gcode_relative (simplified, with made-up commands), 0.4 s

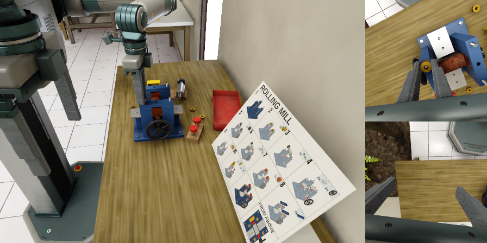R 368 -477 1139, 0 0 -100, 0 100 0, 128. L 443 -105 983, 0 0 -100, 12 99 0, 22. Base. Camera 593 -789 1424, -1 79 -62, 100 2 0

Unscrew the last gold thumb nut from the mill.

T2 G91 G1 X0.1 Y0.0 Z2.1 A0.1 B0.0 C36.3 S15.8
